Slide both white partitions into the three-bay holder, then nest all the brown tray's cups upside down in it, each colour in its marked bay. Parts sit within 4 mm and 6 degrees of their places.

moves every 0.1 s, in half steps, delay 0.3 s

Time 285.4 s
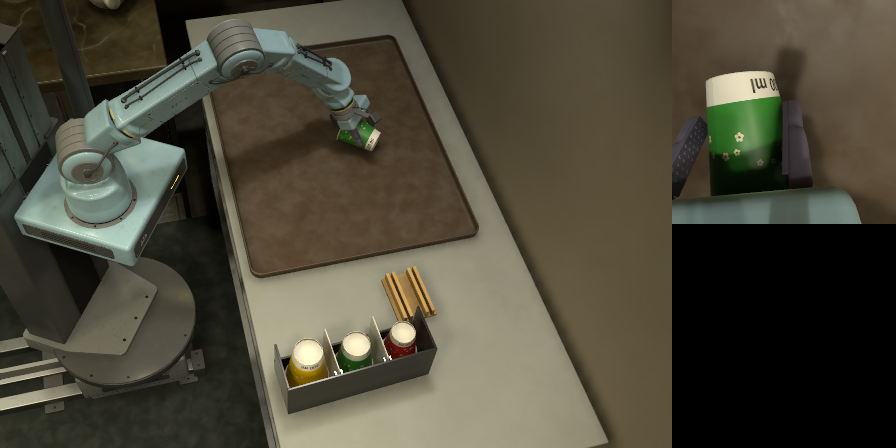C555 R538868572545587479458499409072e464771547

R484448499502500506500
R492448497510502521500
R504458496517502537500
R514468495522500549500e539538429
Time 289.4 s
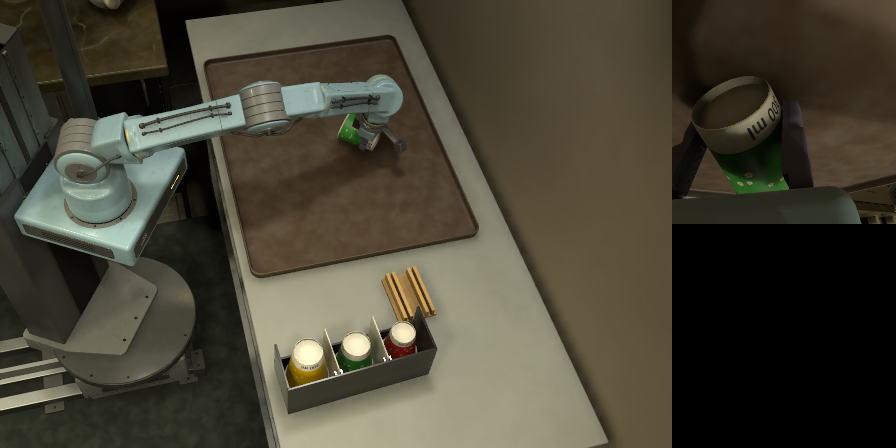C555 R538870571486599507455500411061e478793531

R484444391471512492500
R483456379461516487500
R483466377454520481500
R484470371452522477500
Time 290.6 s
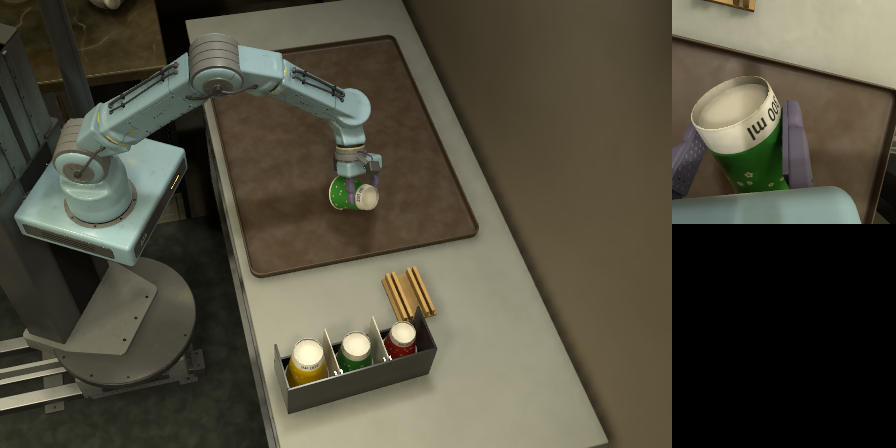C555 R528841498513573433420468450061e456756521

R485468377457506461500e501502492
R483466375457504459500e509510489
R483466377457502459500e517518485
R483466379461500461500
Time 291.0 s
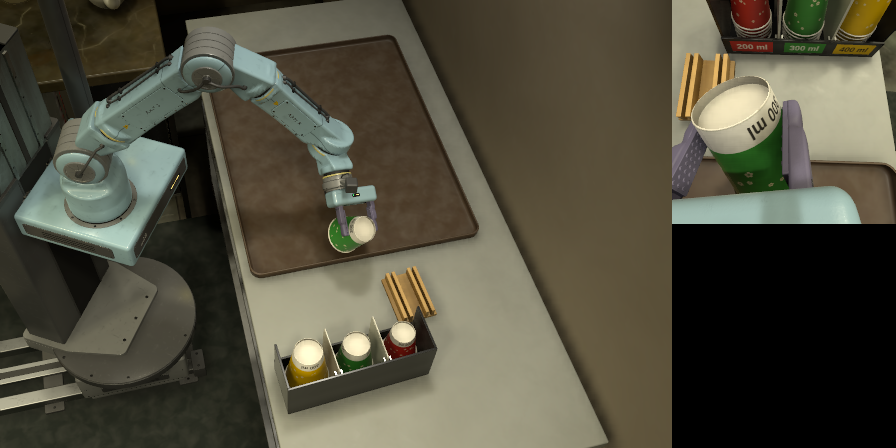C555 R524833471523542412409478465061e455754521

R483468385467498466500
R484472391474498474500
R487478411485498485500
R489486435492500495500
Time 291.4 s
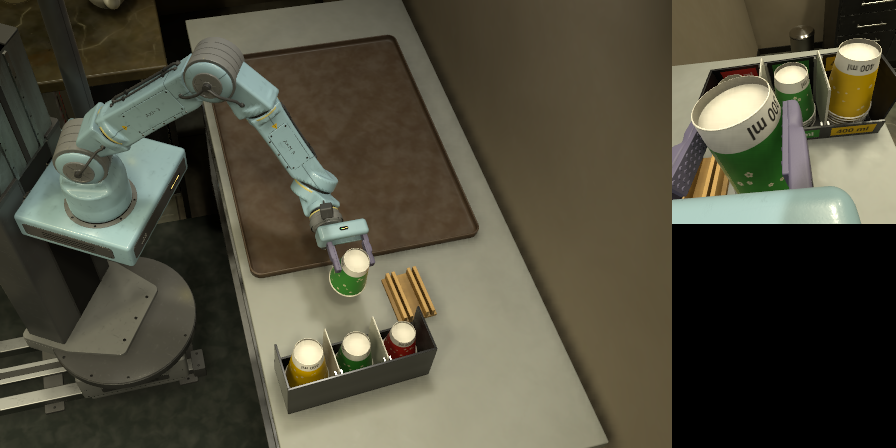C555 R520826445530509405405496470061e458758516

R494492466496500498500
R499498490
hold
hold
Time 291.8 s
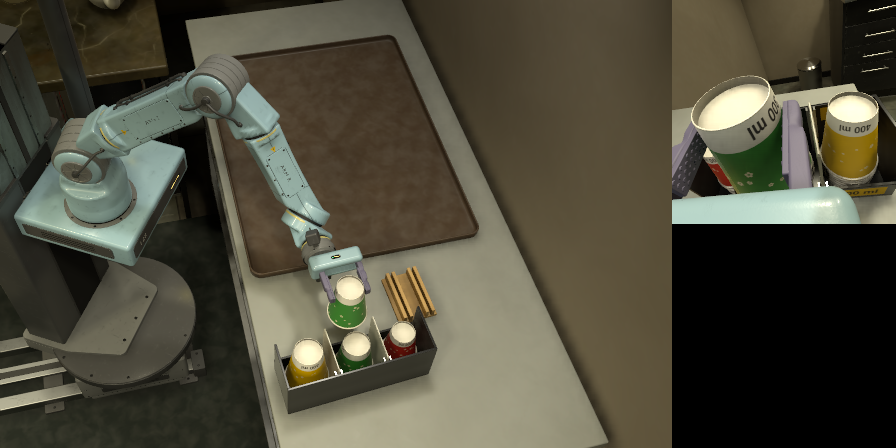C555 R518822430531499405405500469061e459760510

R510502471
R520506444
R523520430
R520534440500500502500
R513560463e525550464
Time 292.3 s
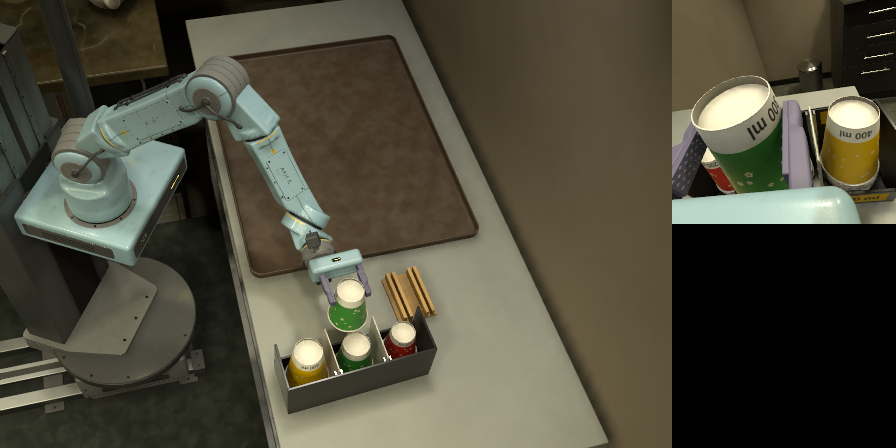C555 R519822426531499405405500469061e460762506

R505580488
R500582500
R500572502
R500554500
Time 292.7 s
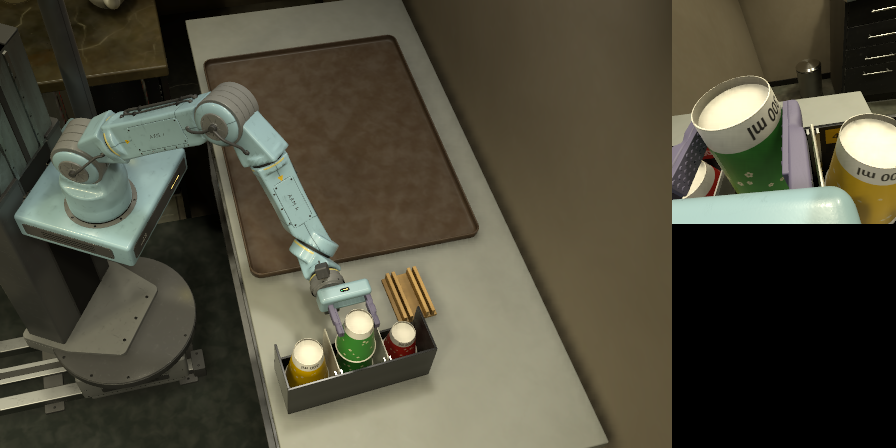C555 R522832416530499405405499470061e466773499

R500538500
R500520500
R500506500
hold
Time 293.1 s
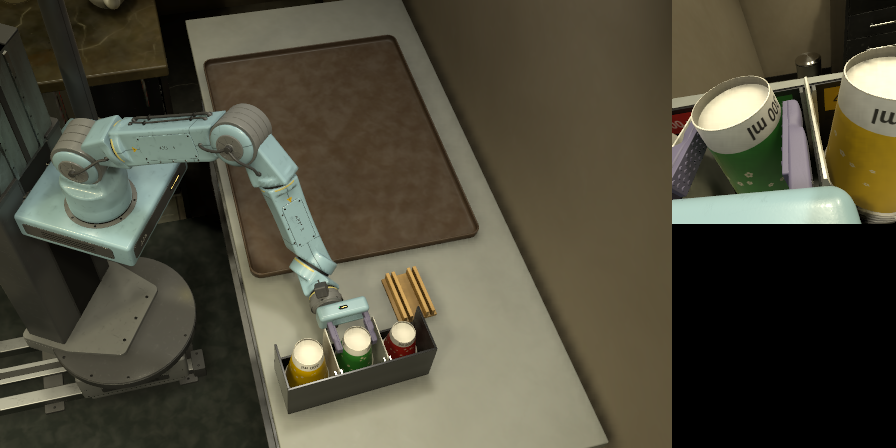C555 R523846416531499405405499469061e471782498

hold
R500500500500500500504
hold
R500496500
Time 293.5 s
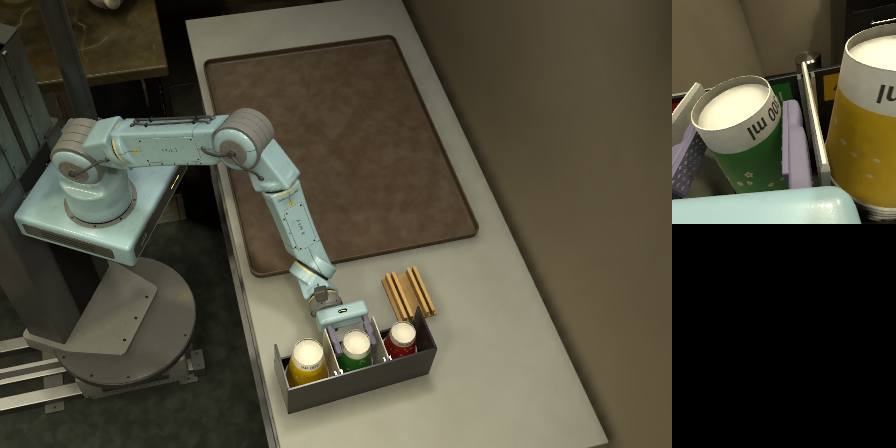C555 R523848416531499405405499469061e471783498

R498488500
R494466506
R491436519
R487416537e464426527
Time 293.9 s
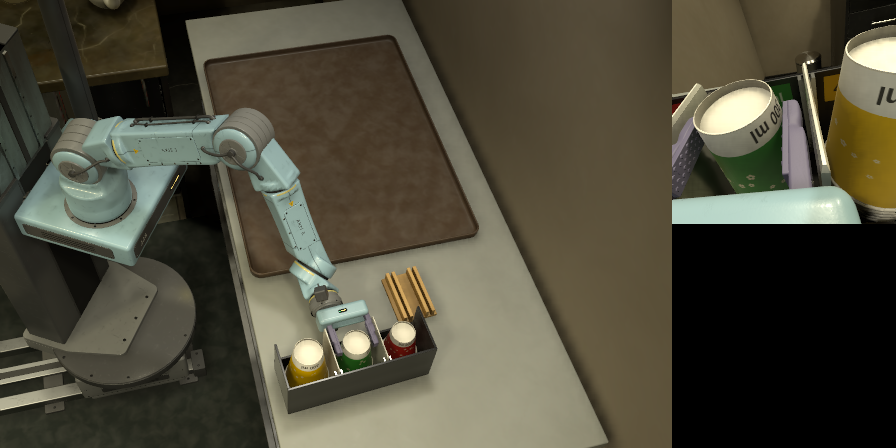C555 R522847416531499405405499469065e471782498

R482418555
R477428570500500500508
R476434578
R477446570
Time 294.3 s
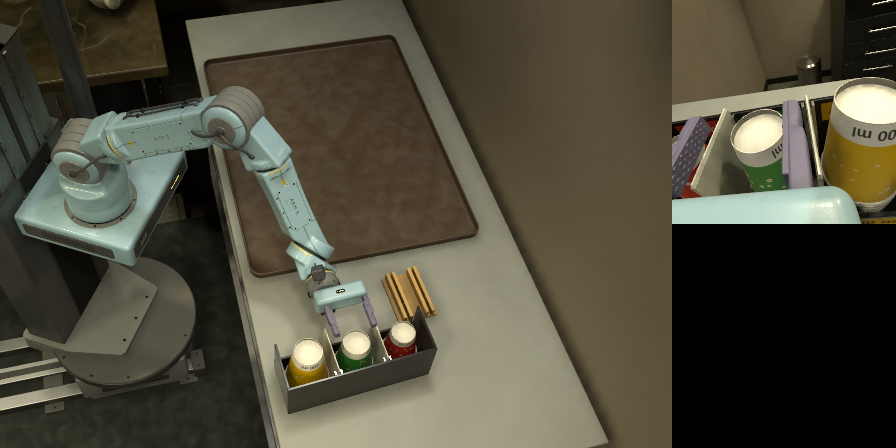C555 R520832423531499405405499469065e464768504

R482462551
R490478531
R497490514
hold
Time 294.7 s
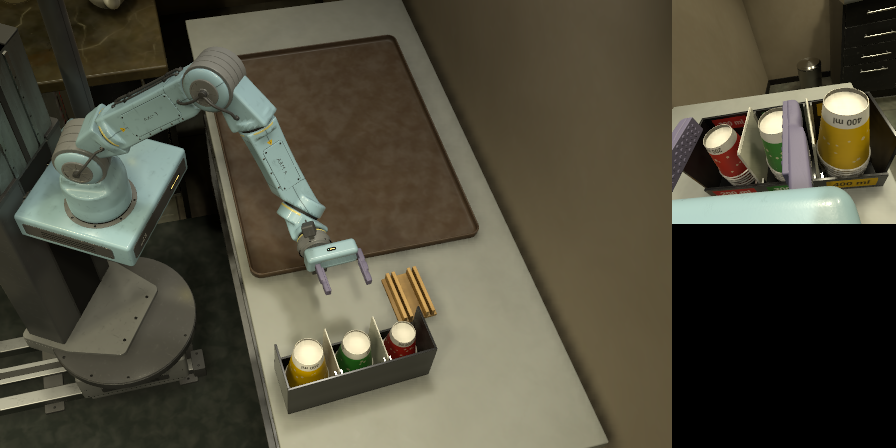C555 R515820438531499405405499469072e456756514

hold
hold
R502502476513498483460
R507502455525496462460
R507502453536496447460
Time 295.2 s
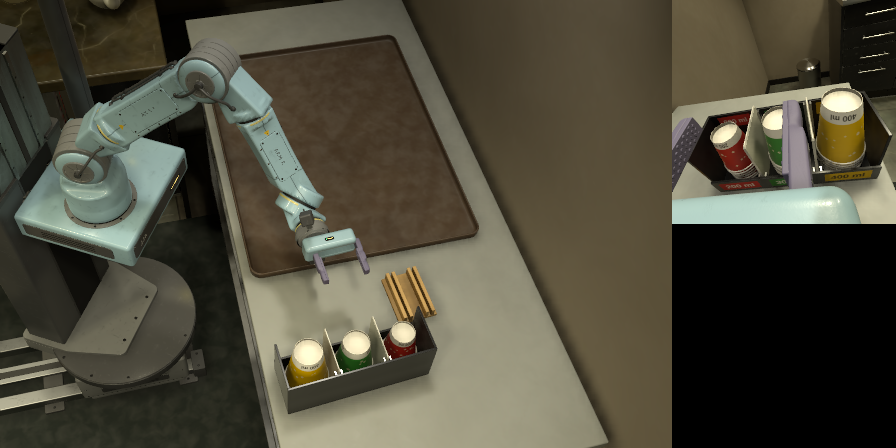C555 R514818440531499405405499469072e455755515

R506504471544496439460
R505504480549498434461
R505504480551500434500
R505504482551504434500
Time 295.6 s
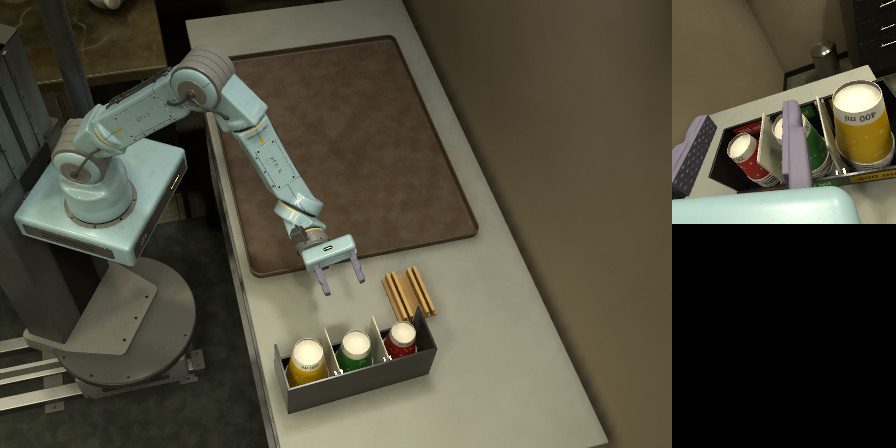C555 R516819432534509407411534470045e450752504

R505502482552508438500e460486445
R505504482556512438500
R503504480556514440500
R503504482556516442500
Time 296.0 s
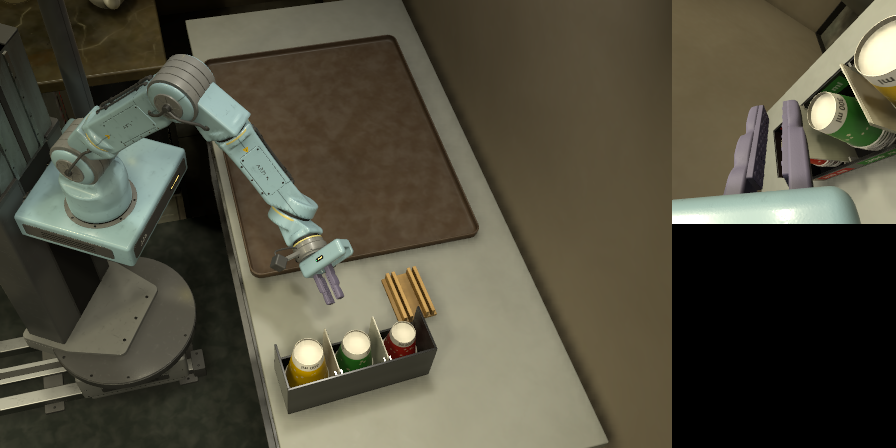C555 R516820428542524412439579493013e442748493

R505502482556520444500
R505504484558522446500
R503506484560524447500
R503504482561528451500
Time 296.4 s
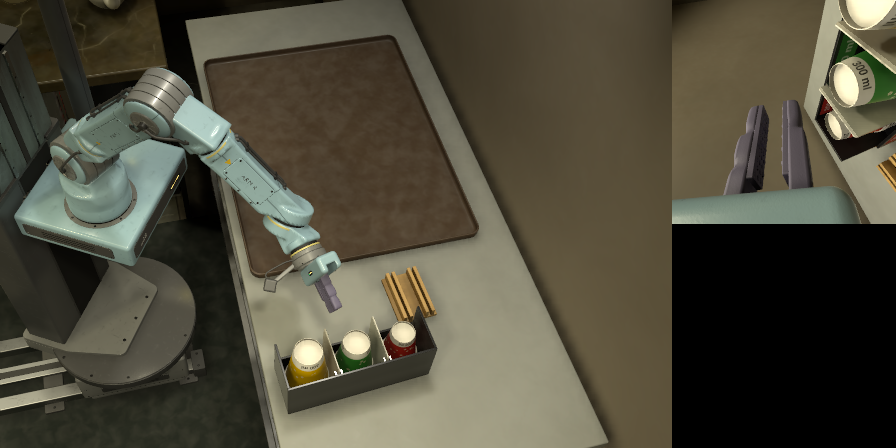C555 R517821423547539421481592535013e434747482

R503502484561530453500
R503504484561532455500
R503504482561534457500
R503506484561538461500e477518456
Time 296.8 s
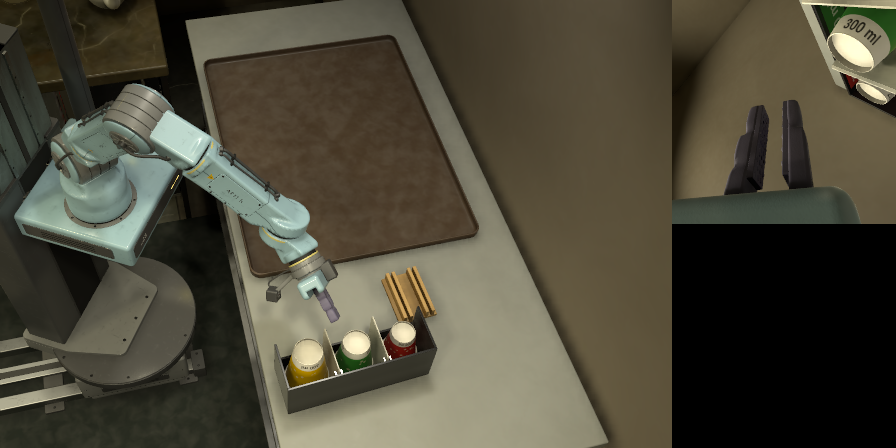C555 R518822420551553432525566571013e427748473

R503506486562540465500e477522454
R503506484562542467500e479526453
R503506484562542469500e479530453
R501508486562544471500e480534451
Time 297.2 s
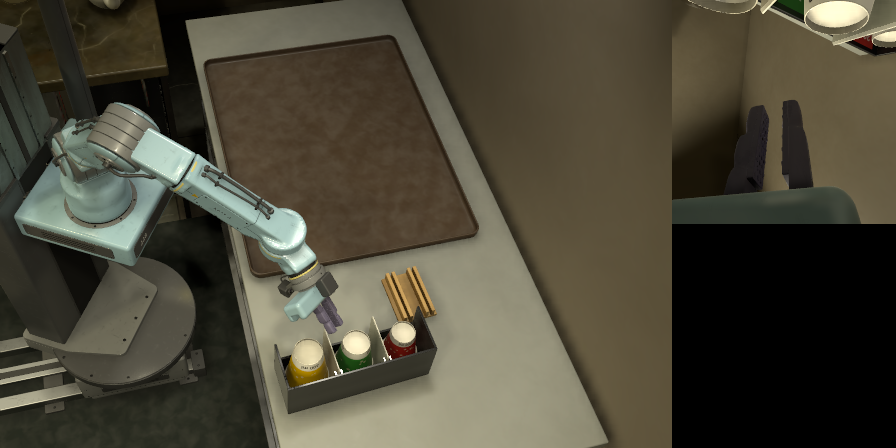C555 R518823416553565446560517578013e422752463

R501510486562548475500e484538453
R503510486563548479500
R503510486563550481500
R501510486561550485500
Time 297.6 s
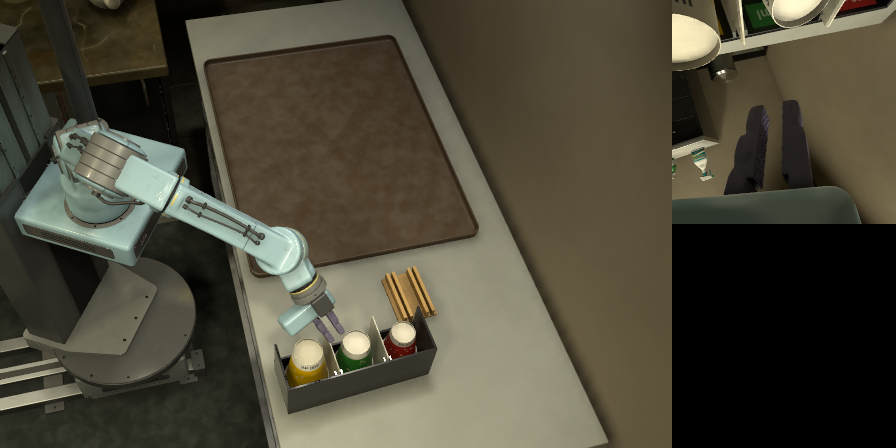C555 R519824413554575461581469550013e418759453

R503510488561552489500
R503510488560554492500
R501512488560554496500e512538479
R501512486560556498500e516540479
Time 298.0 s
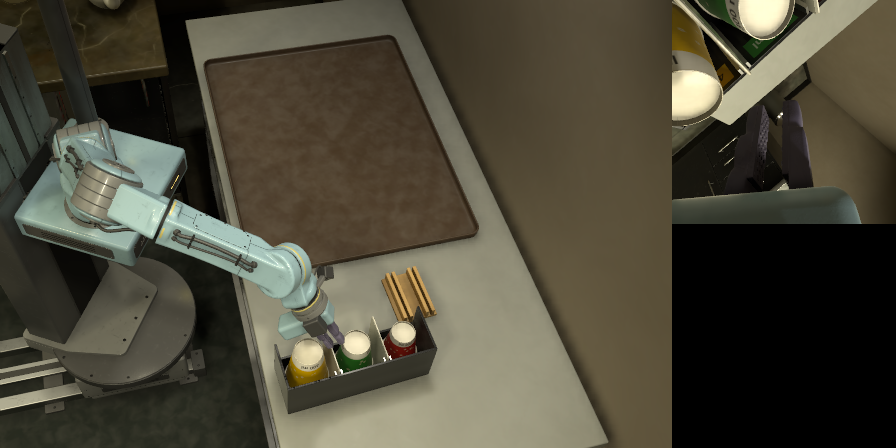C555 R519827410552582478584446496013e418767447

R501512486558556502500e521538484
R503512488557556506500
R503514486555556508500
R503520480551552510500
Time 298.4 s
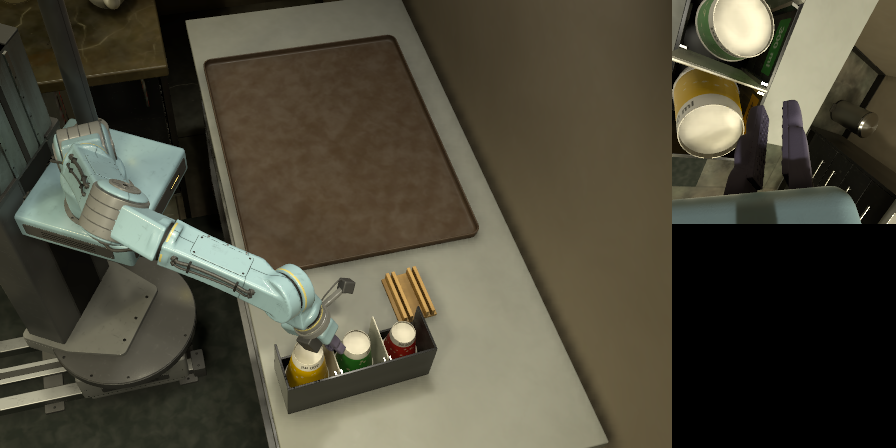C555 R519829407549587495568458440013e422775443

R502522476543544511500
R503516482525526506500
R502506494508508501500
hold
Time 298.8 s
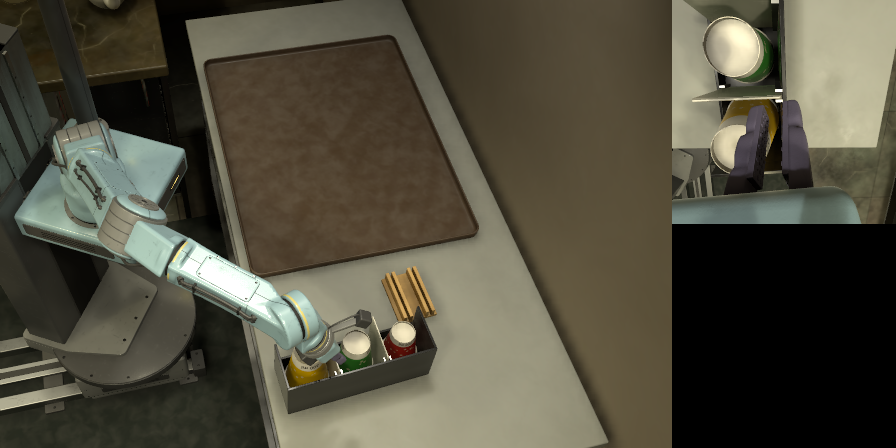C555 R520833403545589511537493408013e430785442

hold
hold
hold
R514528503498500500500
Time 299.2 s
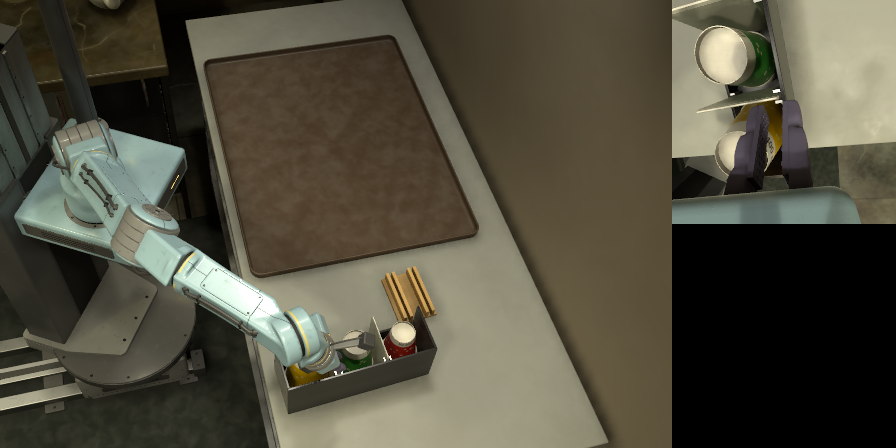C555 R520834402544588514530500405013e431786442

R529554508
R535568511
R531562510
R525550508
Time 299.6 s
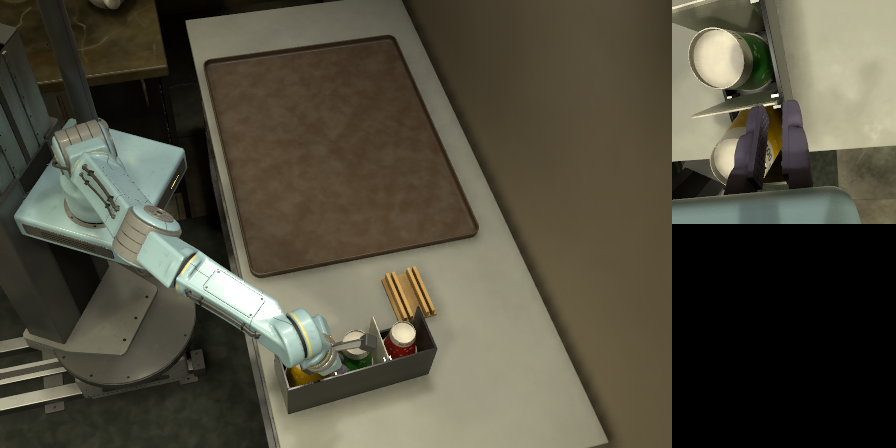C555 R523840403544589514530499405013e434790442

R519536507500500500496
R506518506
R500504506
R498500504
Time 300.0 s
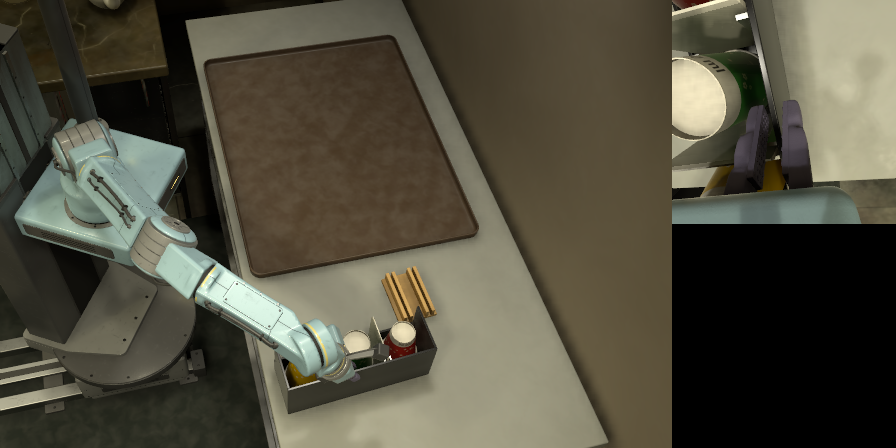C555 R529851404544589514530499405011e439797443

hold
hold
R500500500500500500492
hold
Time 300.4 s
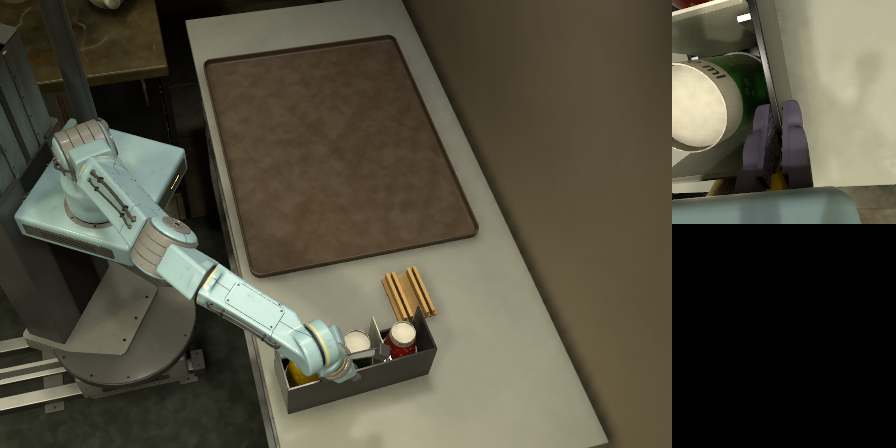C555 R529852405544589514530499405008e438796442

hold
hold
hold
hold
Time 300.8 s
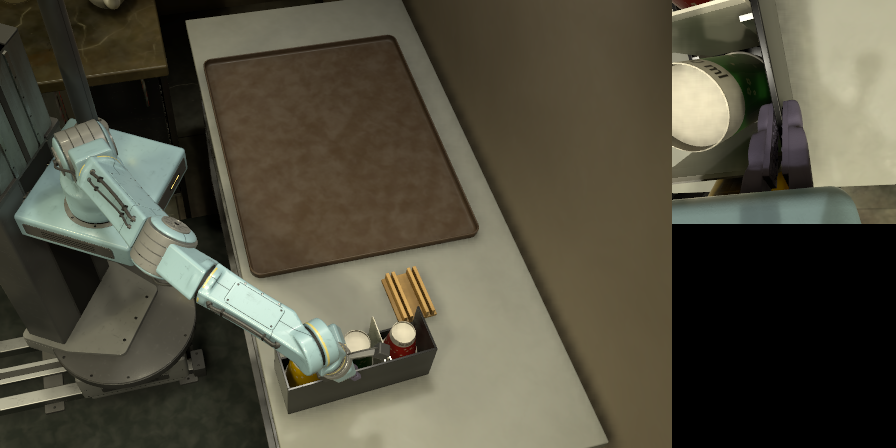C555 R529852406544589514530499405005e438796442

R502486498
R500476498500502500500e498494500
R496474498500508500500
R492480499502514498500
R486490497504520498500
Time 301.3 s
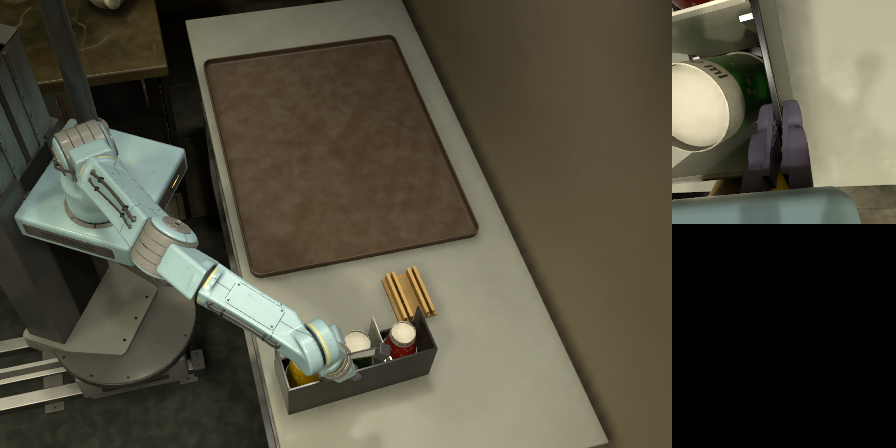C555 R529851405544589513530499405005e438796443

R480484495506528498500
R474484496506536500500
R474488496504544500500
R472494498502548498500
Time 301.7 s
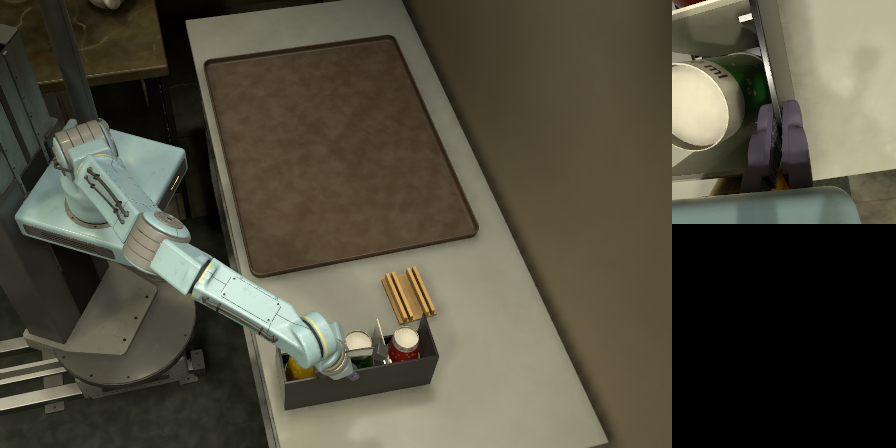C555 R527849404546589505515498401005e434790442

R470490500504550498500e483444519
R472490504504548498500
R478492504504544498500e511452537
R482494505502538498500e521458545
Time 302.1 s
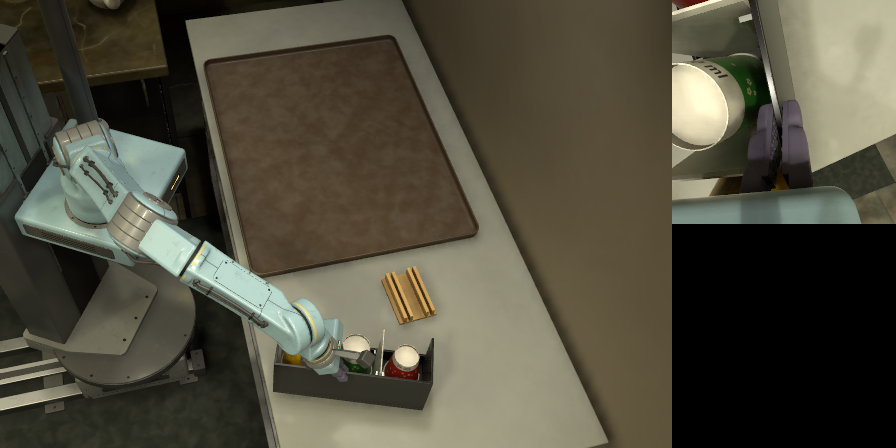C555 R521848403545589489479498402005e430777446

R484492505502532498500e526462548
R486492505502528498500e530470548
R488490505502522498500e529476544
R492492505502516496500e520484533
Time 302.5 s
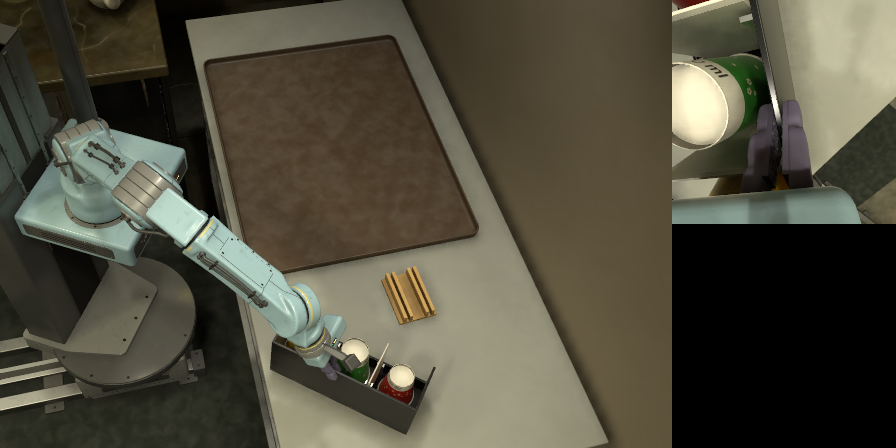C555 R517848404539589476451498413005e435768456

R494492502502510496500e514490521
R496500502
R498506502
R498512502502500496500
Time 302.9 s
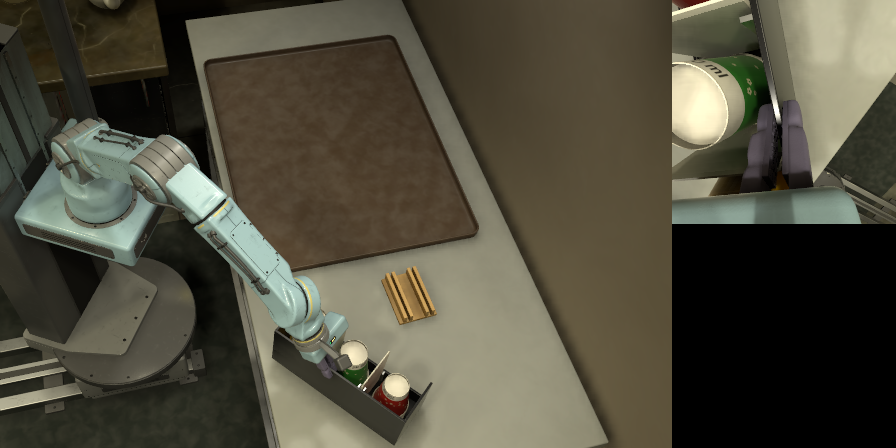C555 R515848404536589471440498420005e440765464

R498512502e508504501
Re510506503
hold
R500500502
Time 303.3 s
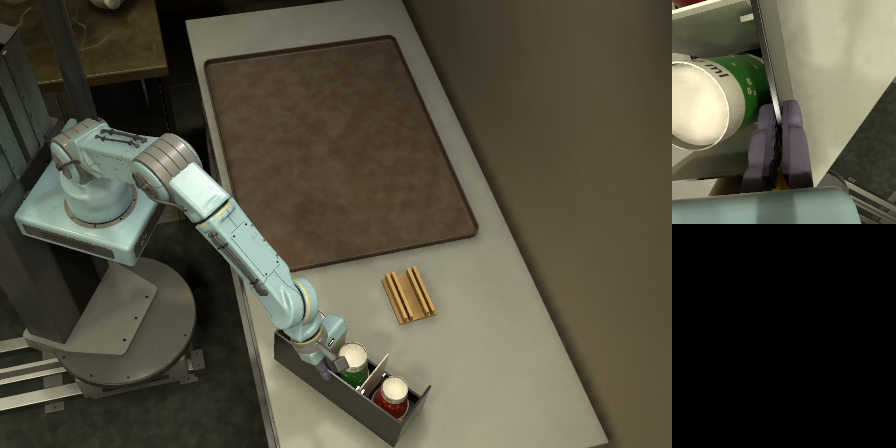C555 R515851404538588471440499420005e441765465

hold
R498494502502500500500
hold
hold
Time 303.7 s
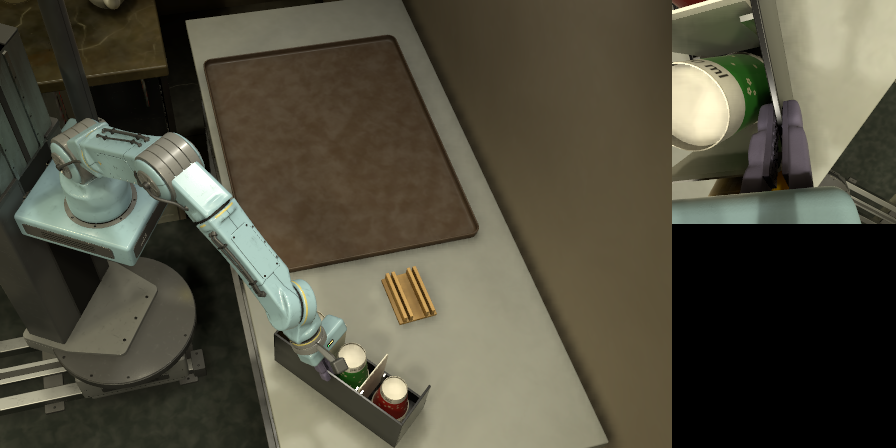C555 R515851404538588471440499420005e442765465

hold
hold
hold
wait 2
R498494502502500498510
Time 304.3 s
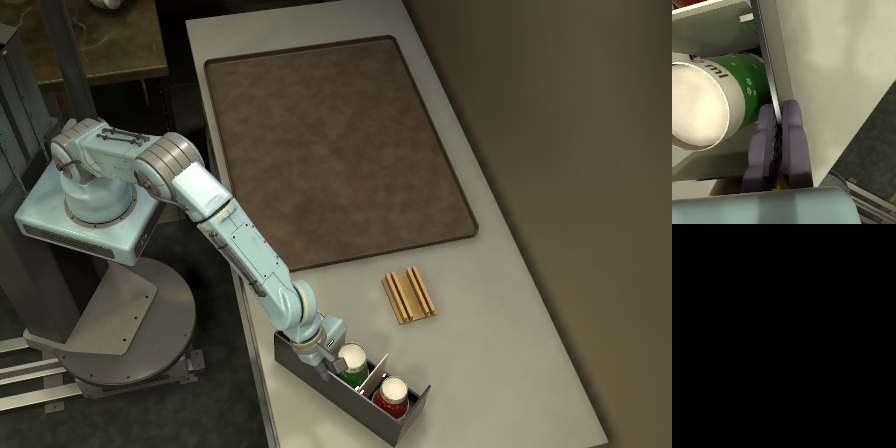C555 R515851404538588471440499420005e442765465

R500500500500500500504
hold
hold
hold
R498502502
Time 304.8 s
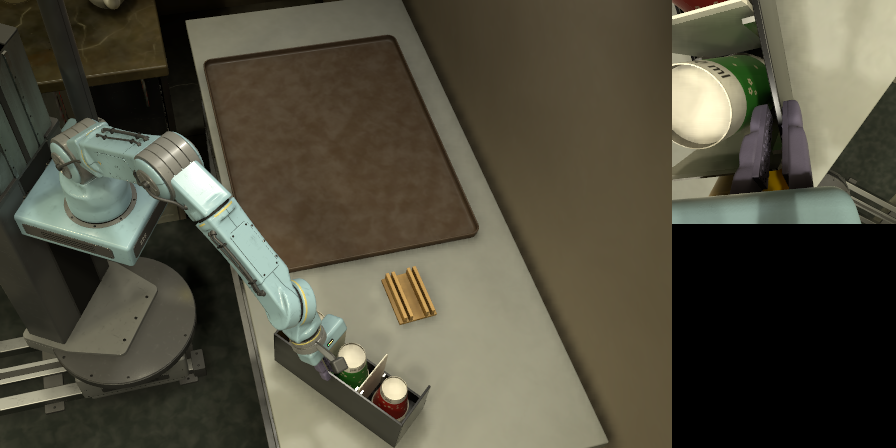C555 R515850404538588470440499420010e442765465

R496500500
R486478507500500502500e499480520
R473444516e491454543
R464424529e480438556
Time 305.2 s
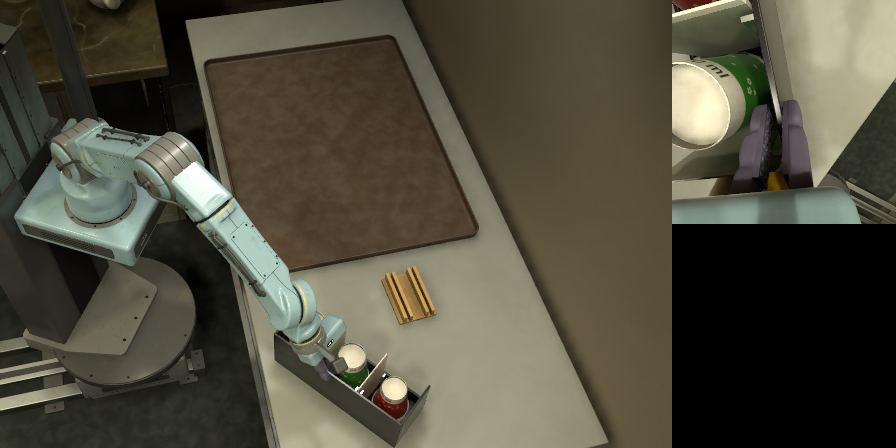C555 R515851404538588471440499420010e441765465

R454426533500502500540e475436562
R453432538500502500540e468438559
R451438540500500500540e460442549
R456450533500500500540
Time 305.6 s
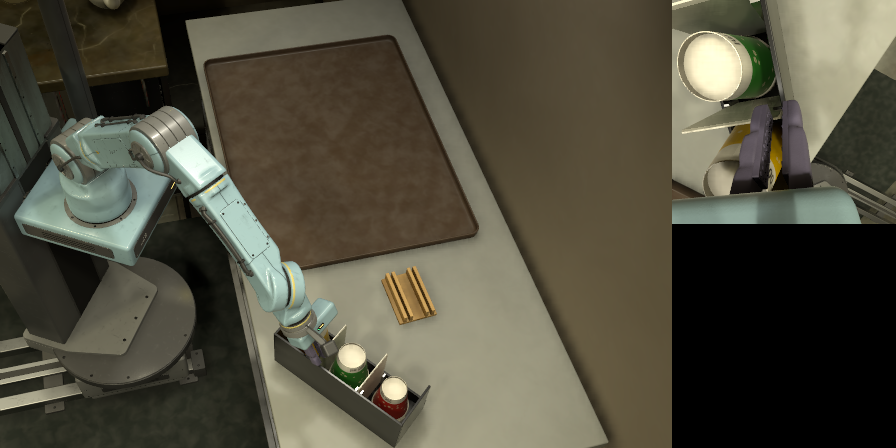C555 R507837410537588471440499420011e438753476

R466462527500500502539
R479478518
hold
hold
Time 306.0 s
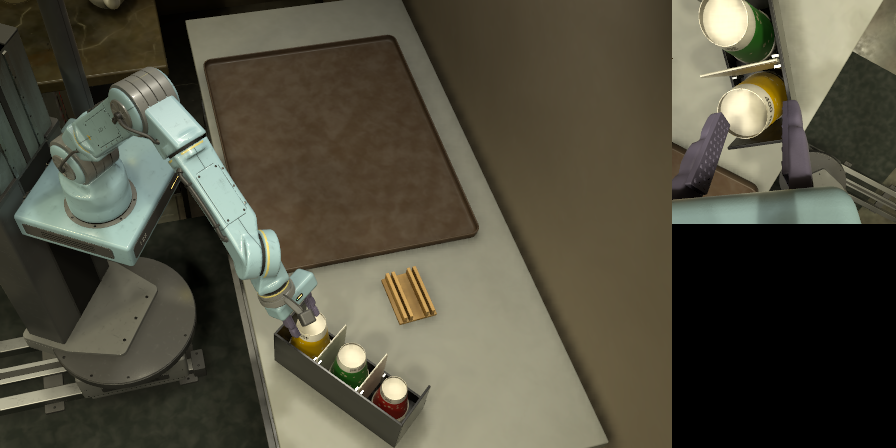C555 R498826417537588470440499420061e430743485

hold
R500500500
hold
hold
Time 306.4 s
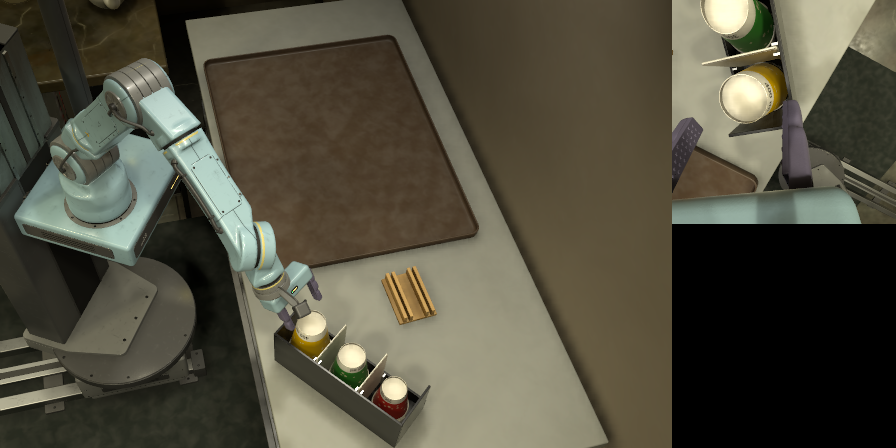C555 R497825418537588471440499420072e429742486

hold
hold
hold
hold
